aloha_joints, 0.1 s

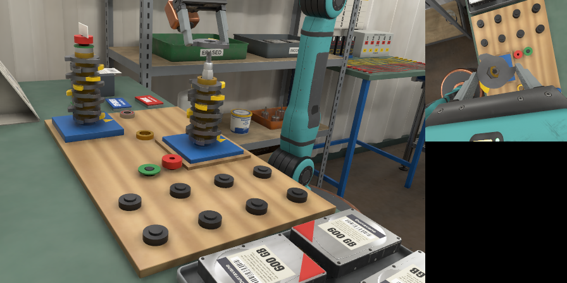R joints -21 -7 91 27 91 100, 527 283 1135, -9 44 -89, 98 20 0, 81. Camera 833 1107 1255, -35 -86 -38, -93 35 8
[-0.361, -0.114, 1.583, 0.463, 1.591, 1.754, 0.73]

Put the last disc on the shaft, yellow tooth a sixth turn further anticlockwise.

[-0.360, -0.115, 1.591, 0.464, 1.583, 1.754, 0.61]
